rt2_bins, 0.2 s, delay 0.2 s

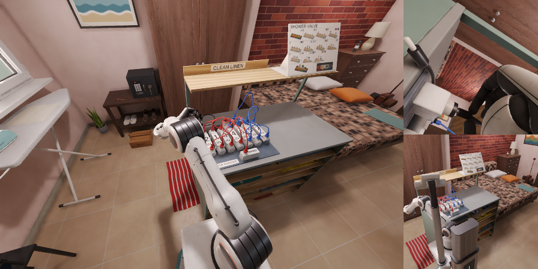R 751 -71 975, -21 -98 -7, 97 -22 13, 1, tips 24 50 154, 25 83 157, 9 61 103, -14 57 91, -30 57 80. Base. Head -15 43. Camera 22 136 1542, 71 -19 -68, -26 -97 0

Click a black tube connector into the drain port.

0 128 130 129 128 128 128 250 128 128 128 128 128 128 128 128 128 128 128 128 128 128 129 128 128 128 128 128
